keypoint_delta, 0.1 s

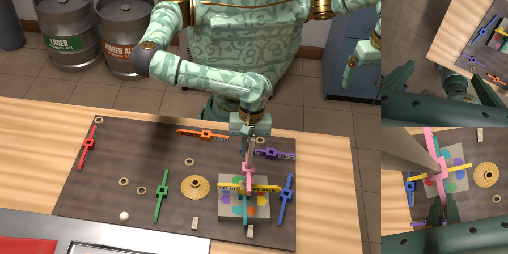R 155 929 754, -1 98 -21, -100 0 5, 9. L 462 737 833, 0 100 0, -100 0 -9, 110. Base. Camera 1890, 0 74 68, 100 1 0

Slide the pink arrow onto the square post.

R500537502491501500509501499 L500500500 B500500500
